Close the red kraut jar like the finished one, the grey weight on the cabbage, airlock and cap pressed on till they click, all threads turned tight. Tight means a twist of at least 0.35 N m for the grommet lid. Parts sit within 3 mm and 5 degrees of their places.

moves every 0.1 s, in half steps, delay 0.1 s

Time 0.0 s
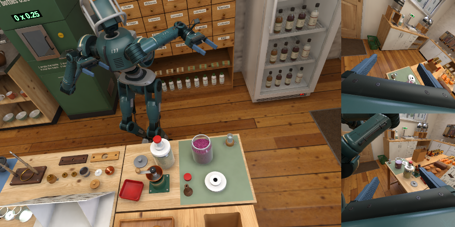C546 R370674511581526448456469416110e281720546 L524662504569533436442472424110e433640486

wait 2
B500503501
B501506501
B501509502
B501512503
B501514503
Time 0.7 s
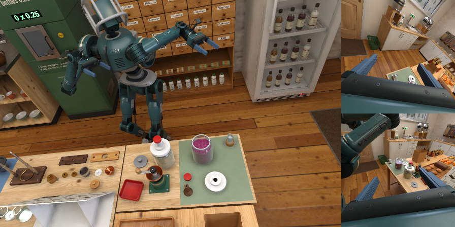C546 R372674509582526449457469415110e283720545 L527662503569533436442472423110e436640485

B501517503
B502519504
B502522505
B502525506
B502527506
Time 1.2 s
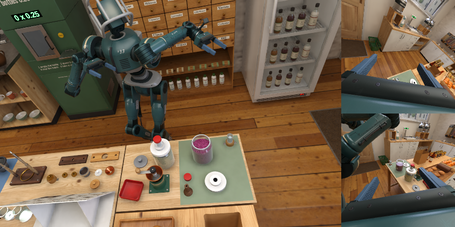C546 R383674504583526450458469415110e292720539 L537662501570533437444472422110e446640482

B503529506
B503530507
B503532508
B503534508
B503536508
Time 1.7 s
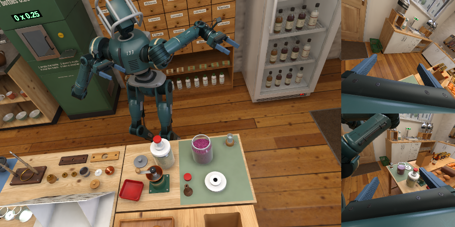C546 R399674497584526452460469414110e307720529 L554662498572533439446472421110e462640476

B503537508
B503538508
B503539508
B503539509
B503540509
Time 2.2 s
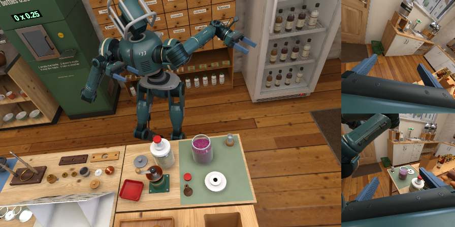C546 R420674488585526455463469412110e327720518 L575662493574533441448472419110e484640469

B503540509
B504540509
B504540509
B503540509
B503539508
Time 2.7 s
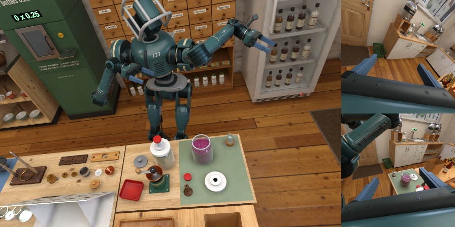C546 R443674479587526458466469411110e349720506 L597662490576533444451472418110e507640463

B503538508
B503537508
B503536508
B503534508
B503533508
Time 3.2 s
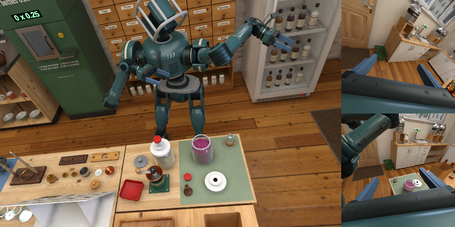C546 R465674472588526460469469410110e370720496 L618662487577533446453472416110e529640457

B503531507
B503530506
B502528506
B502525506
B502523505
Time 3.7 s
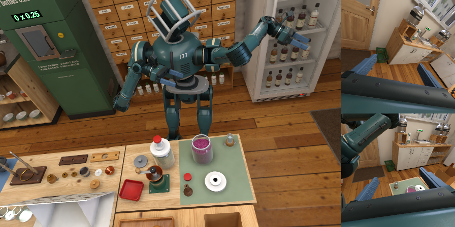C546 R482674467589526463471469410110e387720488 L635662486579533448456472415110e547640454

B502520505
B501518504
B501515503
B501513503
B501510502
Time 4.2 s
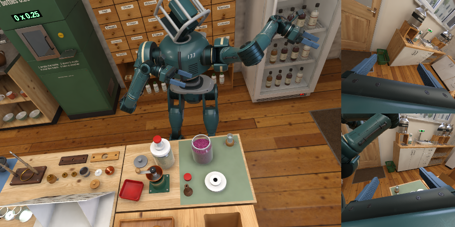C546 R492674464589526464473469409110e398720483 L645663485580533449457472414110e559640451

B501507502
B501504501
hold
hold
hold
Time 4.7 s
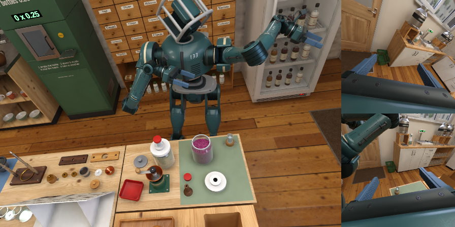C546 R495674463590526464473469409110e401720481 L648662485580533449457472414110e562640451

hold
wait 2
L500502500501500502500
L498504501504500502500
L497508502508500504500
L494510502509500506500
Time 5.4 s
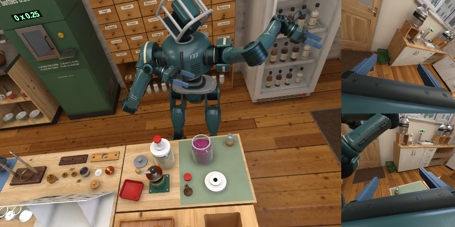C546 R495674463590526464473469409110e401720481 L648663485579535450458473414110e562640450

L492514503513500508500e504516492
L492518506518500512500e506522488
L490522510522500514500e509526489
L487522512523500515500e506528488
L482524516526498519500e508532487
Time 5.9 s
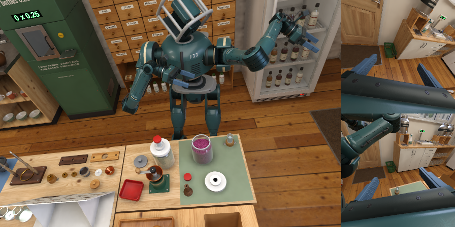C546 R495674463590526464473469409110e401720481 L645668487575550457460483410110e563645448

L479524522530496521500e507532485
L475524527532494521500e508538484
L472522533536490523500e508544484
L466518539537486525500e509546486
L461514545540484525500e512548489
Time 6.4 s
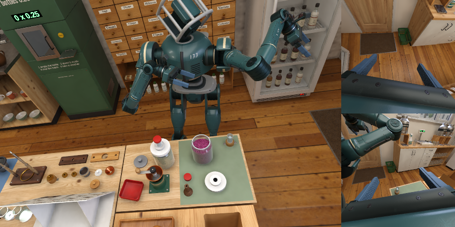C546 R495674463590526464473469409110e401720481 L639674494565573480467503406110e565655444

L455506550541480527500e515552490
L447496553544476527500e515556490
L440486553546470526500e514558492
L430476550547464525500e515560497
L421464547549460524500e519566499
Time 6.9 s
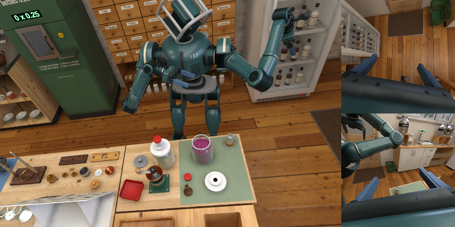C546 R495674463590526464473469409110e401720481 L624673507544586526485536408110e569669441

L415454539548454519500e518560504
L405444529549448517500e519560506
L393436513551444513500e523566511
L387434493549440507500e526564516
L377434470549436499500e526564519
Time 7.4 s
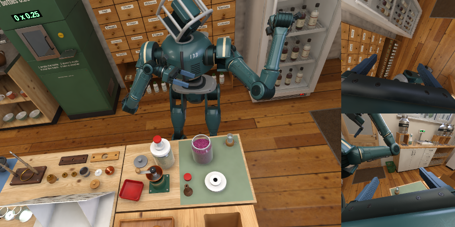C546 R495674463590526464473469409110e401720481 L599659514508567574515573433110e574686442

L365438446545432487500e528556522
L359454427537434469500e532542524
L371480423523446454500e532524521
L386506427516456444500e535510522
L388522430519456437500e539508524
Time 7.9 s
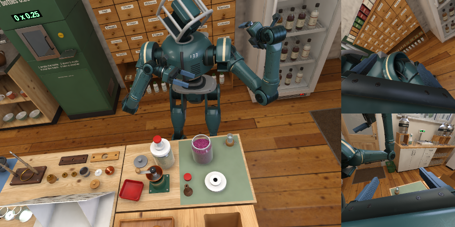C546 R495674463590526464473469409110e401720481 L567648500476544586556579475110e581699448

L384538428527446431500e543510528
L380560419532436425500e546512533
L385586412534430421500e550510538
L403616412535430418500e546512541
L423642417531430416500e546510543
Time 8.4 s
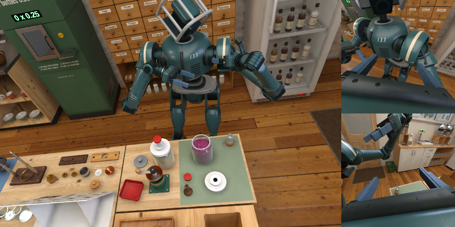C546 R495674463590526464473469409110e401720481 L534665476460543581592517537110e592701455

L445656426524430416500e545500542
L460650438512428420500
L469626443500426431500
L475598441488426445500
L478572435479428456500
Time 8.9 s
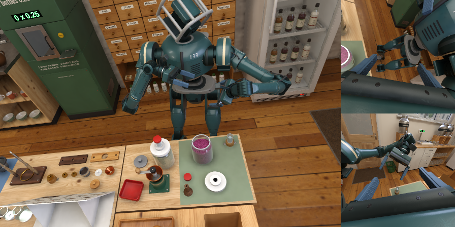C546 R495674463590526464473469409110e401720481 L521702459450565557539458582110e602702465

L481550432474430467500
L484534430472432478500
L490522431471438487500
L494512433473444493500
L496502436473448500500
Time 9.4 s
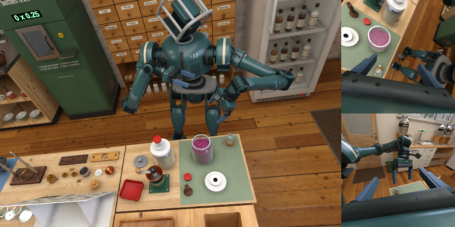C546 R495674463590526464473469409110e401720481 L517713441448585507475477594110e606698468

L495492442474452504500e514486512
L497486451475460506500e513484511
L497482455476466507500e511488509
L498480462478470511500e510492510
L497478468479474512500e510492510
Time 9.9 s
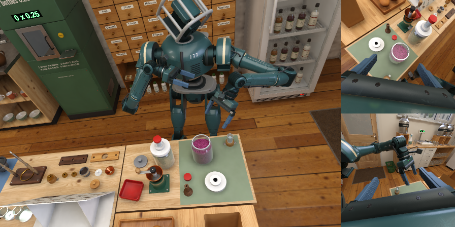C546 R495674463590526464473469409110e401720481 L516711426449580467440495580110e609694471

L497478475481480511500e505492506
L498478480484484512500e506494508
L498480484487488509500e505494506
L498484487489490508500e503494505
L496486491490494507500
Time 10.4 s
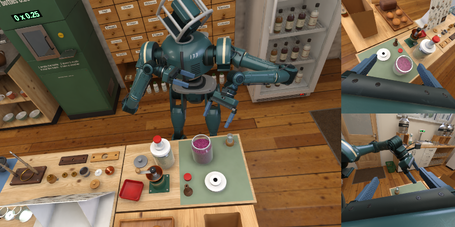C546 R495674463590526464473469409110e401720481 L516705420449568448428500570110e611692473

L498490494494496505500
L500494497497496502500
hold
hold
R480514490504504502460 L499500498
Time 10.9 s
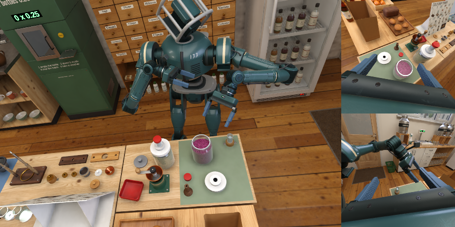C546 R495674463590526464473469409110e401720481 L515703419449564443426500567110e611692473

R458528479511508505460
R436544469515514507460
R423556462519518509460
R415562457520520510500
R414564459520520510500
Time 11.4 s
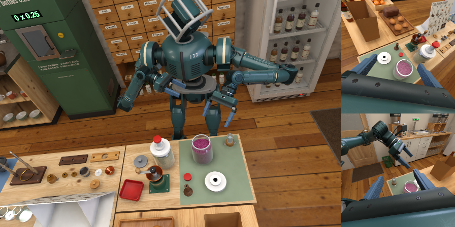C546 R480684455584536458464478409076e392723491 L515703419449565443426500567110e611692473

R414564459519522509500
R415566457519522509500
R415566457519522509500e471510555
R415568460517524507500
R418568461517524507500
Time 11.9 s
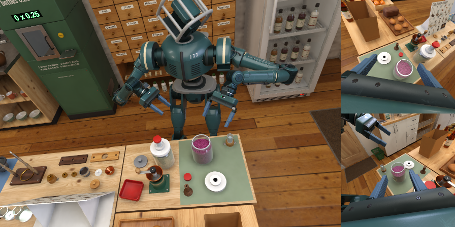C546 R457701444571550450448490415058e380726507 L515703419449565443426500567110e611692473

R418568461516524508500
R418570461516524508500
R418570461515526507500
R419572462515526507500
R421576466515526507500
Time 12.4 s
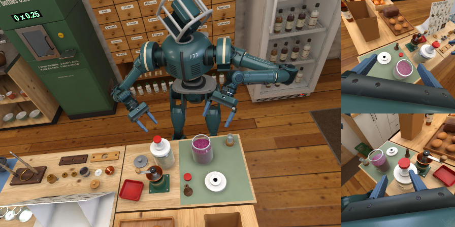C546 R435720433555562444430498429058e375727519 L515703419449565443426500567110e611692473

R424578466513526508500
R426578465512528506500
R429582467512528506500
R435586471510526507500
R441590476509526506500e517522507
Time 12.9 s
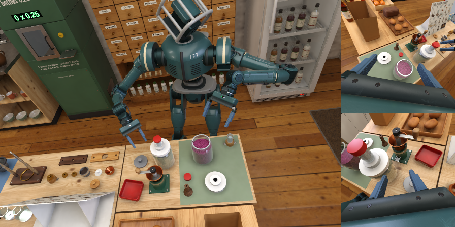C546 R415741424537571441415501448058e375728524 L515703419449565443426500567110e611692473

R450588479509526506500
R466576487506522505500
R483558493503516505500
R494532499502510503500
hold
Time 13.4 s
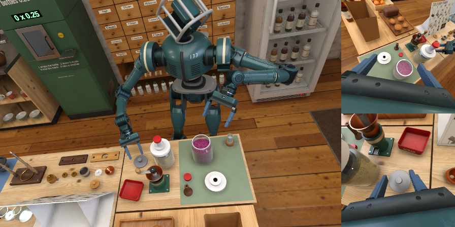C546 R406761420523576439406500465058e379733526 L515703419449565443426500567110e611692473

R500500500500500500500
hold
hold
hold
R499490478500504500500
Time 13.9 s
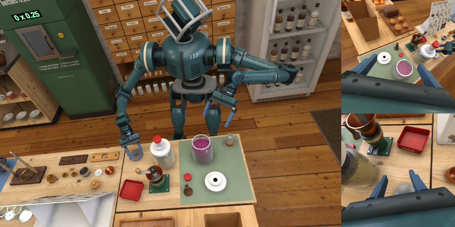C546 R406761420522576439406500466058e380733526 L515703419449565443426500567110e611692473

R499480457500508500500
R498480435500512500500 L500500500
R498490428500512500500
R499506444500510500500
R499522468497508500500
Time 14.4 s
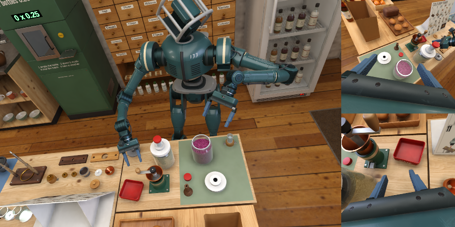C546 R405758406517576438404500473058e384733514 L515703419449565443426500567110e611692473

R499518488497506500500
R500508497500502500500
hold
R500500500
R496498501
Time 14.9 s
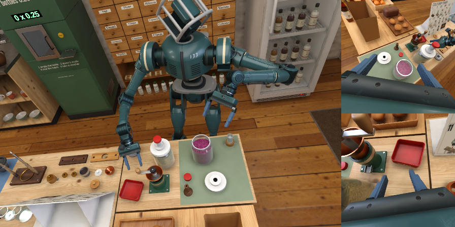C546 R405761403516576437403500477058e386734511 L515703419449565443426500567110e611692473

R474488499500504500500
R450480496500510500500
R424478493499514498500
R411484493497516500500
R430502496498514501500
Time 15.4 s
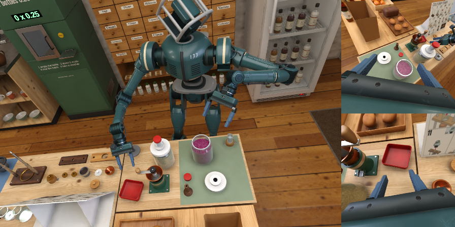C546 R393757402511575435401501484058e384732511 L515703419449565443426500567110e611692473

R457518499500510500500
R483518500
hold
R500502500
hold
R500500497
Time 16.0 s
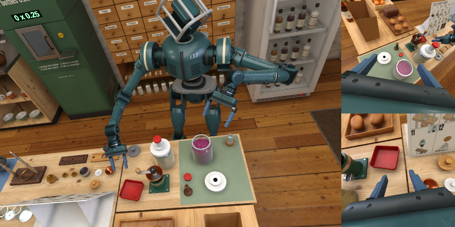C546 R385760401507575435401501490058e382731512 L515703419449565443426500567110e611692473

R504494478500502500500
R505488455
R507484428500504500500
R509484410500506500500
R510490401498506501500
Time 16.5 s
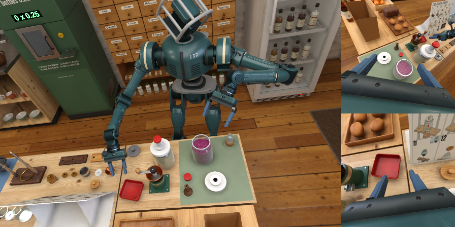C546 R386758390506575435400501492058e386729503 L515703419449565443426500567110e611692473

R507498407498506501500
R505512432
R504522460500504500500
R501518484
hold
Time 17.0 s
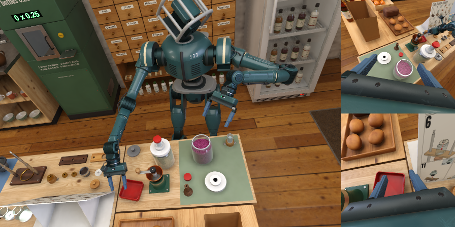C546 R388760372503575434400501496058e398719483 L515703419449565443426500567110e611692473

hold
R501498522e489524525
R503496549e473544551
R504492578
R507488596
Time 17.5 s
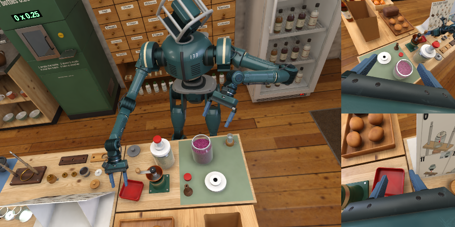C546 R388760377503575434400501496058e395723488 L515703419449565443426500567110e611692473

R509490605
R510492606502498499500
R510494606
R510494606e467512595
R511496608502498499500
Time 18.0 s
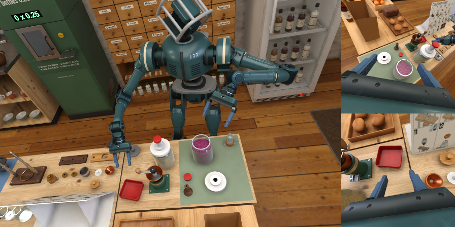C546 R391757407503575434400501496058e383732513 L515703419449565443426500567110e611692473

R509498609
R510504606
R508510600
R506518577
R503522549503500500500
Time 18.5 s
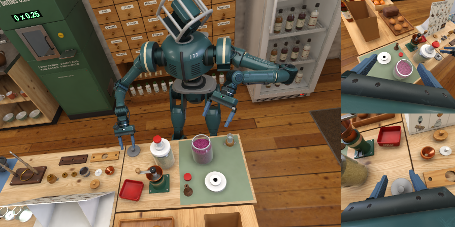C546 R393758435504576435400501495058e375730540 L515703419449565443426500567110e611692473

R502516523
hold
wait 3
R498502501
hold
hold
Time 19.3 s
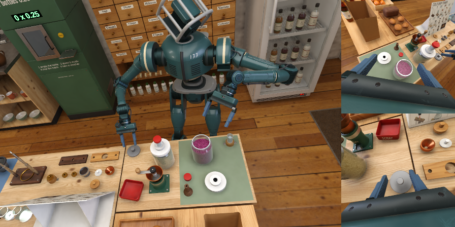C546 R393760439503576436400501495058e374729547 L515703419449565443426500567110e611692473

hold
R501520502499500498488
R501538504499500498478
R502550506
R502552503
R501550502502500499500
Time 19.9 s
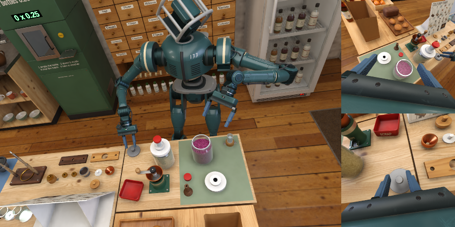C546 R393767440504576435400501495038e376730549 L515703419449565443426500567110e611692473

R500538500
R500520500
hold
R501506502
R501506502502500499464
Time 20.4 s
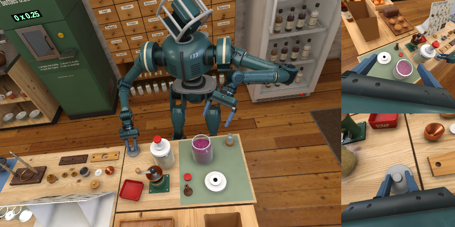C546 R393774440504576435400501495036e378733549 L515703419449564443426500567110e611692473

hold
hold
hold
hold
hold
R501486502502498499500
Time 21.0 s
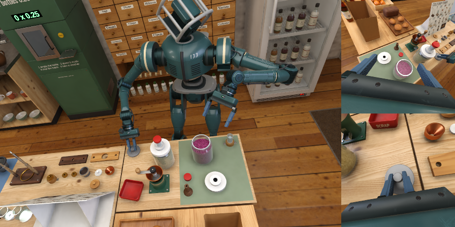C546 R394774440504576435400502495023e378733549 L515703419449565443426500567110e611692473

R504460502502496499500
R518428504500492500500
R537412513501488502500
R557414518501484502500
R573426519500484500500
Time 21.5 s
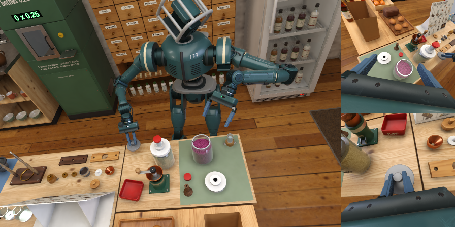C546 R399759442509577437401501488023e374728549 L515703419449565443426500567110e611692473

R586434517500484500500
R595442516502484499500
R600452512502484499500
R602458508500484500500
R604462504500484500500
